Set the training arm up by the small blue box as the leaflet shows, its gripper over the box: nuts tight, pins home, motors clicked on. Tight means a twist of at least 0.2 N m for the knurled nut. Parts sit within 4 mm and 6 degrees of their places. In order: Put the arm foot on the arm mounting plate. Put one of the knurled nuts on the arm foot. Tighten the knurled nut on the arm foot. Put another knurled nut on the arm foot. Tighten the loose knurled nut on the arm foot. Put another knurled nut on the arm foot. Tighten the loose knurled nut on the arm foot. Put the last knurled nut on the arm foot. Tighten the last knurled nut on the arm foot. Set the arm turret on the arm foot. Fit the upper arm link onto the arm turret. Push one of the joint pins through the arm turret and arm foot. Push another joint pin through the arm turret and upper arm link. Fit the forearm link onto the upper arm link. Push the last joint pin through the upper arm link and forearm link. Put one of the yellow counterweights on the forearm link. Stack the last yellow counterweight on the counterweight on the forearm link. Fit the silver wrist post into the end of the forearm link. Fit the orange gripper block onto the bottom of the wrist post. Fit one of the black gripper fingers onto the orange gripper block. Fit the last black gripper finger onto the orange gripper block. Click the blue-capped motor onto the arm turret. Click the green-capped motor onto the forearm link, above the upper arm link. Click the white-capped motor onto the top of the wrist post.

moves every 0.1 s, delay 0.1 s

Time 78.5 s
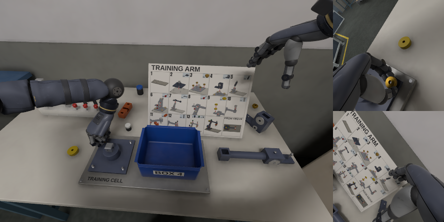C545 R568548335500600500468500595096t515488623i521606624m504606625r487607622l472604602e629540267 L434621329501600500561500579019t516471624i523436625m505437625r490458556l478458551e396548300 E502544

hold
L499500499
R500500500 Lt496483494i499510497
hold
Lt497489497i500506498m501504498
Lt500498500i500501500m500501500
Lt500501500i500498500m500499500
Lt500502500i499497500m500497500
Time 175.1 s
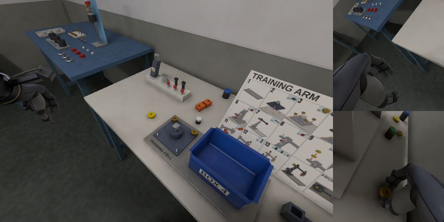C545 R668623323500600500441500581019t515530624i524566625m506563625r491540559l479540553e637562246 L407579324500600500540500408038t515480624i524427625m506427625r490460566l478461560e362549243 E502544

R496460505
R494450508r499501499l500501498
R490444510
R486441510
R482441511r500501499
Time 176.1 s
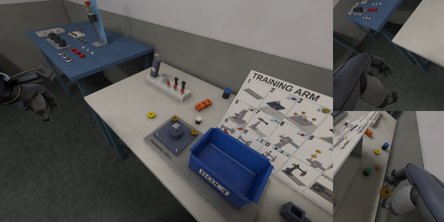C545 R648566334500600500441500581019t515530624i524566625m506563625r490542556l478542551e636550251 L407579324500600500540500408038t515480624i524427625m506427625r490460566l478461560e362549244 E502544

R457456511
R454459511
R450464510
R447468510
R445474509e493489515
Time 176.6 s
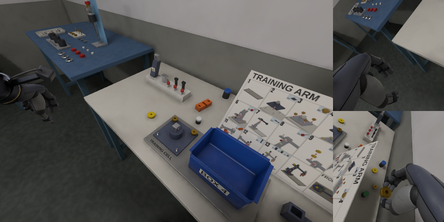C545 R622545339500600500441500581019t515530624i524566625m506563625r490542556l478542551e633545260 L407579324500600500540500408038t515480624i524427625m506427625r490460566l478461560e362549243 E502544

R442478508
R440483507
R440488507
R439493507
R438498506e488493519
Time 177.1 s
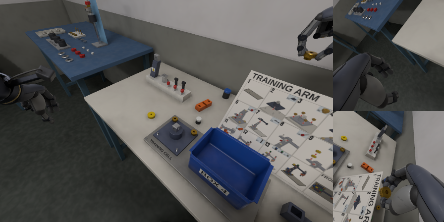C545 R589537343500600500441500581019t515530624i524566625m506563625r490542556l478542551e627541270 L407580324500600500540500408038t515480624i524427625m506427625r490460566l478461560e362549243 E502544

R438503505e487492519
R439507503
R439512503
R440517503
R442522502
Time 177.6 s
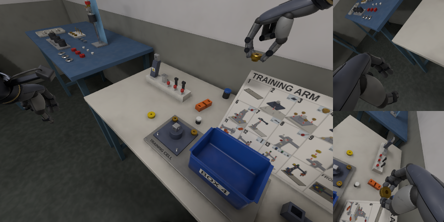C545 R555542345500600500441500581019t515530624i524566625m506563625r490542556l478542551e619539282 L407579324500600500540500408038t515480624i524427625m506427625r490460566l478461560e362549243 E502544

R444526500
R446529499t502516495m499491496r500501500e482503520
R448532499e480503520
R450536498e478508521
R452540497e478511520
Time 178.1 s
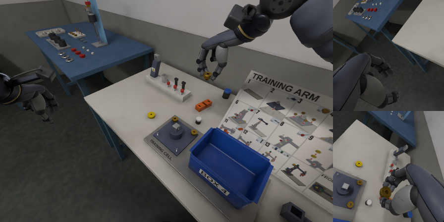C545 R523561344500600500441500580019t516530624i524566625m506562625r490543556l478542551e608541294 L407580324500600500540500408038t515480624i524427625m506427625r490460566l478461560e362549243 E502544

R455543497
R458545496
R461548495
R464550494
R467552494
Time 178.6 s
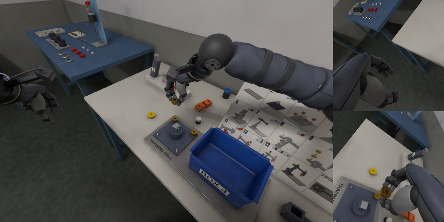C545 R503585341500600500441500581019t516530624i524566625m506562625r490543556l478542551e595551303 L407580324500600500540500408038t515480624i524427625m506427625r490460566l478461560e362549243 E502544

R470552494e479525510
R476549494i498490497m500493497e483521507
R481543494e484521505
R487532495
R492521497
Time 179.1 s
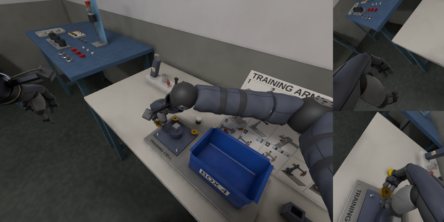C545 R490609338500600500441500581019t516530624i524566625m506562625r490543556l478542551e586564307 L407580323500600500540500408038t515480624i524427625m506427625r490460566l478461560e362549243 E502544

R496511498
hold
hold
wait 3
Rt500516495
R501499500
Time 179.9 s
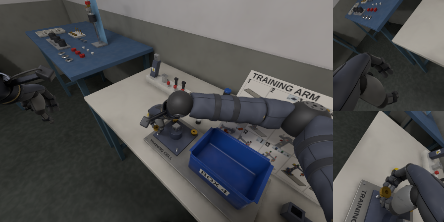C545 R489612338500600500441500580019t516530624i524566625m506562625r490543556l478542551e585565307 L407579324500600500540500408038t515480624i524427625m506427625r490460566l478461560e362549243 E502544

hold
hold
hold
R501506501
R501512501499500500500
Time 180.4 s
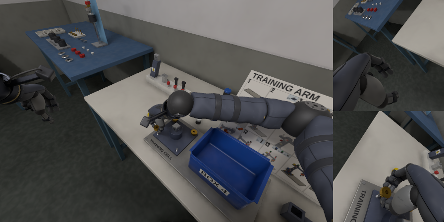C545 R490613338500600500441500580019t515530624i524566625m506563625r490543556l478542551e585566307 L407579324500600500540500408038t515480624i524427625m506427625r490460566l478461560e362549243 E502544

R501512500
R501509500
R501507500
R500507499
R500506500
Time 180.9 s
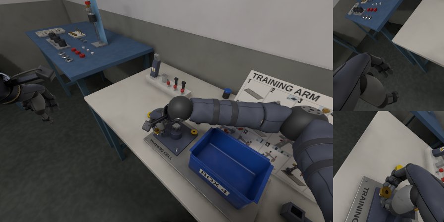C545 R490618338500600499441501580019t515530624i524566625m506563625r490543556l478542551e585569306 L407579324500600500540500408038t515480624i524427625m506427625r490460566l478461560e362549243 E502544

R500506500
hold
hold
R500501500500515500500m501494498
R500501499499532500500e480505506
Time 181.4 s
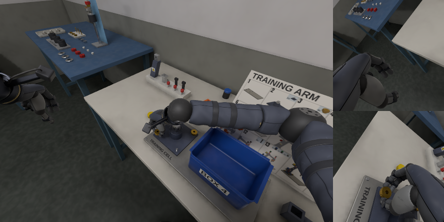C545 R490620338499600499454501589019t515530624i524565625m506563625r490543556l478542551e584571306 L407579324500600500540500408038t515480624i524427625m506427625r490460566l478461560e362549244 E502544

R500501499500544500500
R499501499500552500500
R499501500500556500500e449509508
R499501500500555499500e448491509
R499500500500548499500e456479508
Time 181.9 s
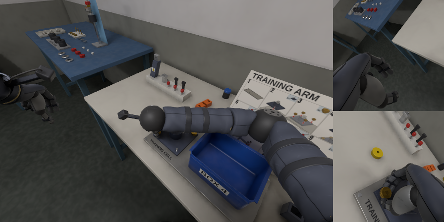C545 R490620337498600500538501592019t513530624i524564625m507563625r490543556l478542551e562573310 L407579324500600500540500408038t515480624i524427625m506427625r490460566l478461560e362549244 E502544

R499500500500538499500t503513497i499494499m500495499e465478505
R500500500500522499500t501504499i500498499m500498499
R500500500500508499500t501499500i500501500m500501500e491494501
Rt501498500i500502500m500502500
Rt501497500i500504500m500503500
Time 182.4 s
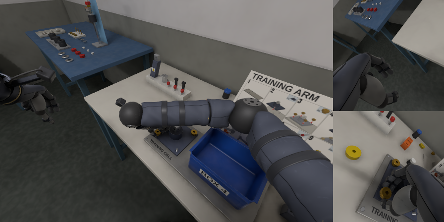C545 R490620337499600500569500572022t513527624i524566625m507564625r490543556l478542551e552566312 L407580323500600500540500408038t515480624i524427625m506427625r490460566l478461560e362549243 E502544

Rt500496500i500505500m500504500
Rt501494500i500506500m500507500r500498503l500499504
Rt501496500i500502501r500499503l500499503
Ri500501501r500498507l501498506
Rt501500500r500500504l500499503
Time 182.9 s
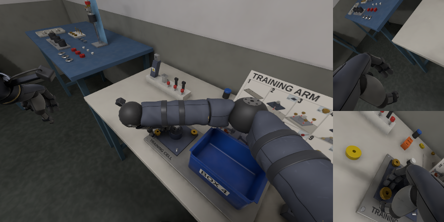C545 R489620337499600500569500573034t514522624i524571625m507572625r490542560l478540554e552566312 L407580324500600500540500408038t515480624i524427625m506427625r490460566l478461560e362549243 E502544

R500500500500498500500r500500504
R500500500500486500500r500500502l500500502e512485502
R501500501500471500500r500500502e522476503
R502499501500459500500r500500502
R502499500499451500500r500499502l500500502
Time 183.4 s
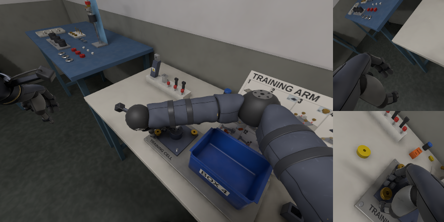C545 R490620338500600500527500596034t515522624i524572626m507572625r490541565l478539558e561559312 L407579324500600500540500408038t515480624i524427625m506427625r490460566l478461560e362549243 E502544

R501499500499447500500
R501500500500446501500l501500501
R500499500500447501500
R500499501500448501500e533490490
R500500501500454501500
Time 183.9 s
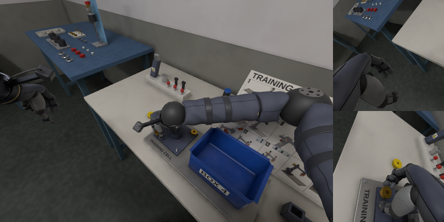C545 R490620337501600499441501580034t515522624i524572626m507572625r490540566l479539559e583555308 L407579324500600500540500408038t515480624i524427625m506427625r490460566l478461560e362549243 E502544

R501499501500461501500
R500499501499464501500
R500499502500466501500
R500499501500467501500
R500500501500466500500e494514502
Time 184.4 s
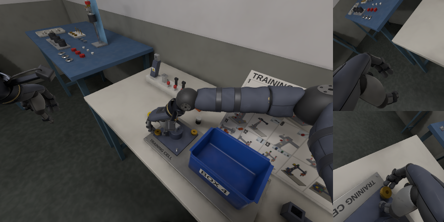C545 R490619338501600499403501525034t515522624i524572626m507572625r490540566l479539559e586555307 L407579324500600500540500408038t515480624i524427625m506427625r490460566l478461560e362549243 E502544

R499500500500463500500
R499500500500461501500
R499500500500458501500e473517507
R500500500500453500500
R499500500500448500500
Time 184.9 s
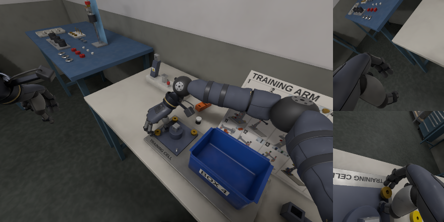C545 R490619338500600500413500450034t515522624i524571626m507572625r490540566l479539559e574564310 L407580324500600500540500408038t515480624i524427625m506427625r490460566l478461560e362549243 E502544

R499500499500446500500e442499509
R500499499500449500500
R500499500501456499500
R500500500501466499500
R501500500501482499500
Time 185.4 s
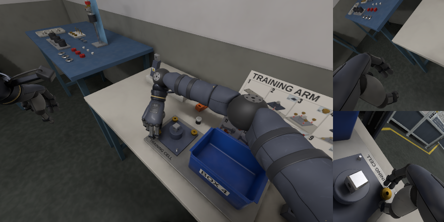C545 R489619338499600499485499401034t515522624i524571626m507572625r490540566l479539559e548564312 L407580324500600500540500408038t515480624i524427625m506427625r490460566l478461560e362549243 E502544

hold
hold
R501500501500500499500
R500500500
hold
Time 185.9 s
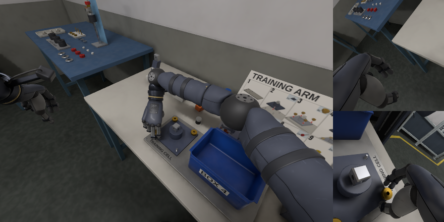C545 R490619338500600499486499401034t515522624i524571626m507572625r490540566l479539559e546564311 L407580324500600500540500408038t515480624i524427625m506427625r490460566l478461560e362549243 E502544

R500500500t500505500i500494500m500495500
hold
Ri500494500m500495500
Rt500504500i500494500m500495500
Rt500504500i500494500m500495500
